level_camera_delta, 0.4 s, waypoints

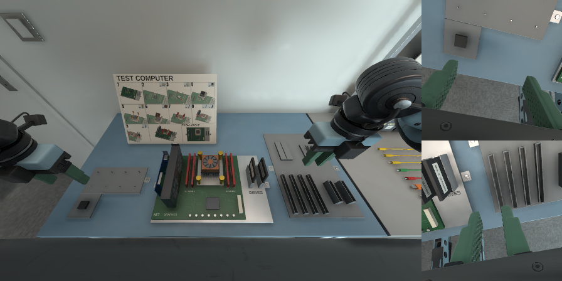R 274 322 199, 0 100 0, 100 0 0, 24. L -375 345 157, 1 100 0, 100 -1 -1, 78. Base. Head 0 50. Camera 522, 0 77 64, 100 0 0

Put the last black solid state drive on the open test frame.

done
